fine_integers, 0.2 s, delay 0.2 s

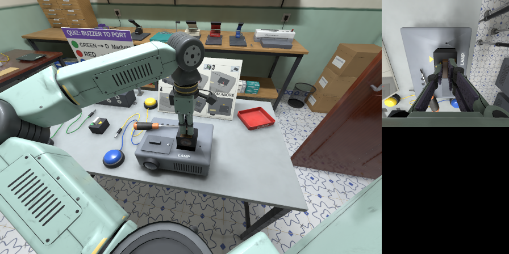R 554 -189 180, -1 0 -100, -80 60 0, 11. Base. Head -27 45. Camera 229 -37 541, 63 -32 -71, -45 -89 0
55399,-18858,17956,13970,-28076,-12,1148,0,0,0,-4702,7837

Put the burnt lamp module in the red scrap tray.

56036,-27705,19826,15470,-27343,-71,38,-1,-1,0,-4693,7835
